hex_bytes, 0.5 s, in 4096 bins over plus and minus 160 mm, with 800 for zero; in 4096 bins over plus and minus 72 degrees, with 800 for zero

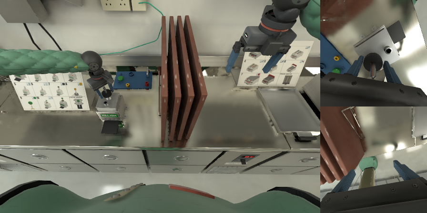R 280 304 365, 0 100 0, 100 0 -2, 110. L -298 606 521, 0 100 0, -72 0 -69, 58. Base. Camera 1650, 0 82 58, 100 0 0

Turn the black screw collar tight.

8008008008008008000008048058068018037739C5800800800
